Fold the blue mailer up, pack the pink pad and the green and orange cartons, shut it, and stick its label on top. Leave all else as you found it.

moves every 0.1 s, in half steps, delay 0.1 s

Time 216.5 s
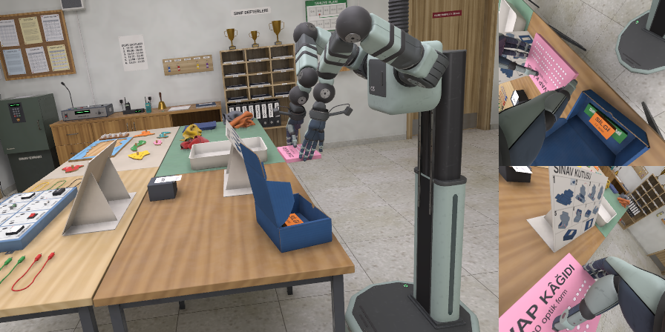C516 R535585618496598479489521597081t513489603i518589604m503590605r490590603e558486642 L550582565492581442533447422024t547413562i522379581m504373588r485379582e574486524

Ri499485504 Lm499485476
Li500495493m499485475
Rr500497501 B500502502
B502512510
Li500495492m499485474 B504526523
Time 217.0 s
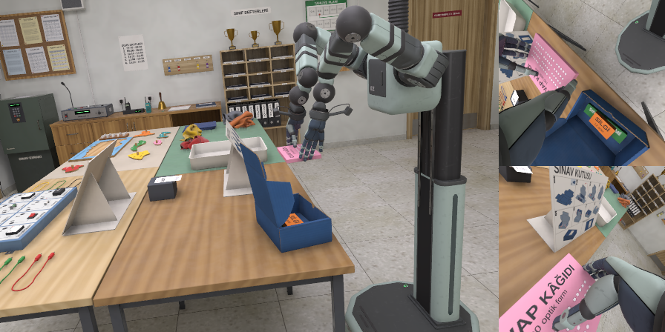C516 R535585618496598478488521597081t513489603i518589604m503590605r489590602e558486641 L551582564492581442533447422024t547413562i522379581m504373588r485379582e574486524

Rr500497501 Li500495493 B506540535
R507500465498498499500 Lm499485474 B506548542
Lm499485473 B506551543
Rr500497501 Li500496495 B506546540
Ri499484504 B505535531
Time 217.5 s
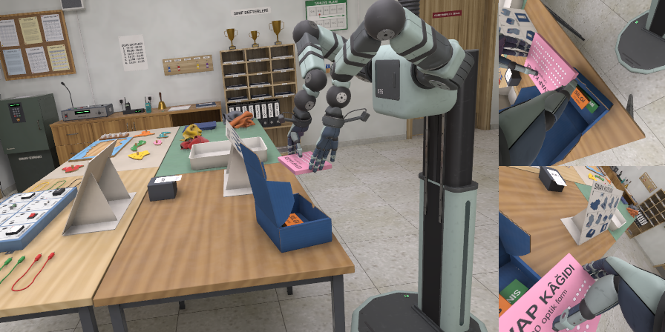C516 R535585579499598479475520595081t513489603i518589604m503590605r489590602e555486610 L557582527500581442543447427025t547413562i522379580m504372587r485379582e585486495

R506498501r500498501 B503519518
Li500497495
hold
Lm498484472
hold
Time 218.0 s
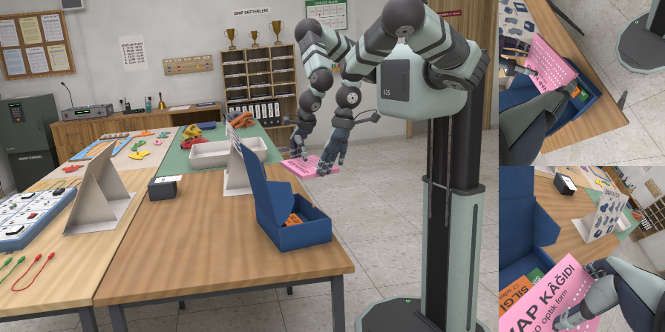C516 R536585569500598478471521593081t513489603i518589604m503590605r489590602e554486596 L561581520503581441546447429024t547413562i522379580m504372587r485379582e591486484

Li501496494
Lm498484471
Ri498484504 Li501495494
Rm500490502 Li501494493
Li501495494m498484471
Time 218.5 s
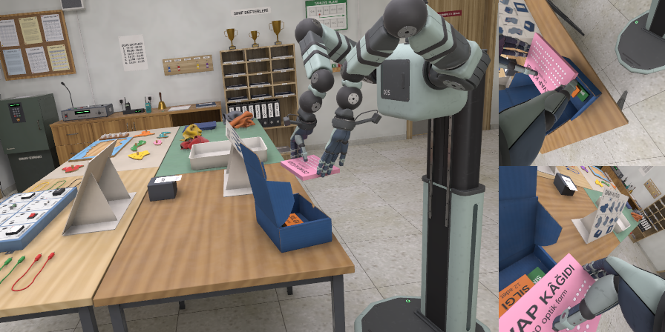C516 R536585568499598479471520594081t513489603i518589604m503590605r489590602e554486595 L561582518503581442546447429025t547413562i522378580m504372586r485379582e592486483

Li501498497
Rm500490501r501497500 Li501498497
Li501498498
hold
Li501498498m498484470
